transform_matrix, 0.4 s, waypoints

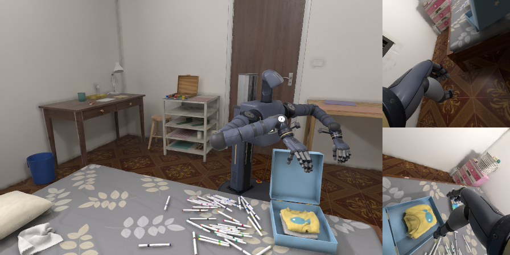R 463 -317 321, 12 -3 -99, 97 -23 12, 96, tips 15 -12 123, 21 106 124, 4 106 125, -13 107 122, -28 104 102. L 431 271 177, 6 -6 -100, -77 64 -9, 34, tips 15 -23 124, 21 -71 125, 4 -72 125, -13 -72 122, -28 -74 109. Base. Camera 933 -1333 791, -75 60 -28, 62 78 0
right matrix: 0.228 0.966 0.119 0.463 0.974 -0.225 -0.033 -0.317 -0.005 0.123 -0.992 0.321; gripper: 0.096; thumb: 0.015 -0.012 0.123; index: 0.021 0.106 0.124; middle: 0.004 0.106 0.125; ring: -0.013 0.107 0.122; little: -0.028 0.104 0.102
left matrix: -0.639 -0.767 0.061 0.431 -0.769 0.636 -0.060 0.271 0.007 -0.085 -0.996 0.177; gripper: 0.034; thumb: 0.015 -0.023 0.124; index: 0.021 -0.071 0.125; middle: 0.004 -0.072 0.125; ring: -0.013 -0.072 0.122; little: -0.028 -0.074 0.109
base: 0.000 0.000 0.000

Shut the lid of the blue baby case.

right matrix: 0.548 0.821 0.161 0.430 0.837 -0.536 -0.113 -0.246 -0.007 0.197 -0.980 0.387; middle: 0.004 0.107 0.125
left matrix: -0.639 -0.767 0.061 0.431 -0.769 0.636 -0.060 0.271 0.008 -0.085 -0.996 0.177; gripper: 0.033
